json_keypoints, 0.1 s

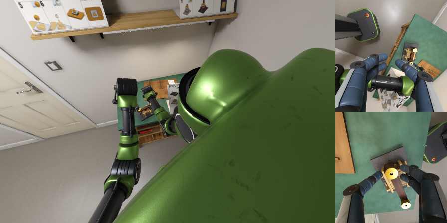R 583 -467 962, -6 4 -100, -81 58 7, 38, tips 0 -28 145, 12 27 147, -12 26 147. L 467 -248 1258, -1 0 -100, 94 -33 -1, 16, tips 0 17 146, 12 -16 146, -12 -16 147. Base. Head -54 57. Camera 76 -59 1814, 32 -43 -84, -81 -59 0
{"right": {"points": [590.3, -471.5, 1081.8, 606.5, -483.5, 960.1, 559.7, -450.1, 964.2], "thumb": [0.0, -27.9, 145.0], "index": [11.5, 27.2, 146.7], "middle": [-11.5, 26.4, 146.7]}, "left": {"points": [467.7, -248.4, 1378.4, 483.8, -254.4, 1258.2, 449.5, -242.3, 1258.5], "thumb": [0.0, 17.5, 145.9], "index": [11.5, -16.0, 146.4], "middle": [-11.5, -16.2, 146.6]}, "base": [0.0, 0.0, 0.000], "head": [-0.936, 1.003]}

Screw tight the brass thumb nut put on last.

{"right": {"points": [590.3, -471.8, 1081.5, 606.3, -483.6, 959.8, 559.8, -450.4, 963.9], "thumb": [0.0, -28.0, 145.0], "index": [11.5, 27.1, 146.7], "middle": [-11.5, 26.1, 146.5]}, "left": {"points": [467.4, -248.2, 1378.4, 484.0, -254.3, 1258.3, 449.0, -242.1, 1258.6], "thumb": [0.0, 16.7, 145.9], "index": [11.5, -16.3, 146.5], "middle": [-11.5, -16.5, 146.6]}, "base": [0.1, -0.1, 0.000]}
